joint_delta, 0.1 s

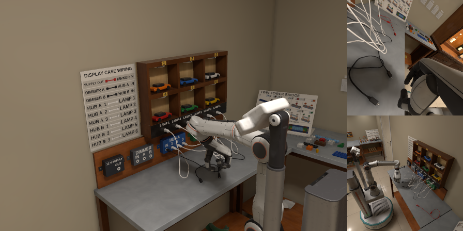R joints 7 -6 107 -66 109 72, 442 -159 78, 1 8 -100, -37 -93 -8, 7, tips 25 46 155, 25 87 157, 9 62 105, -14 57 93, -30 56 84. Torso joints 290. Base. Camera -479 896 835, 73 -62 -31, -66 -75 -4

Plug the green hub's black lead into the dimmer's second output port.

R550511472565450340499t500500500i500499500m500500500r500499499l500500500
